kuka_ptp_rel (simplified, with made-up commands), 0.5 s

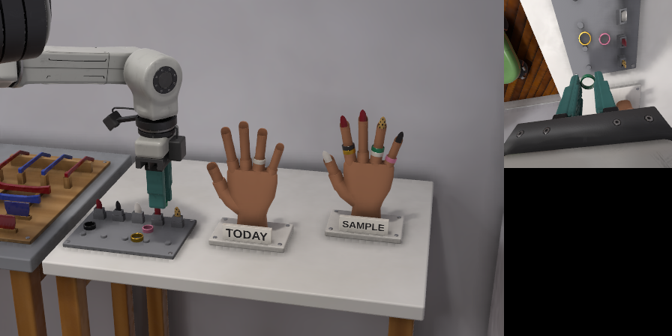R joints -52 69 99 83 -70 -79 50, 819 38 92, 0 0 -100, 100 8 0, 22. Torso joints 518. Base. Camera -385 -508 711, 88 27 -39, 30 -95 0

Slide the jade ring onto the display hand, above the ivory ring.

PTP_REL {A1 10.18, A2 8.03, A3 -7.08, A4 -0.24, A5 -5.32, A6 -9.50, A7 -7.12}
GRIP(12.4)
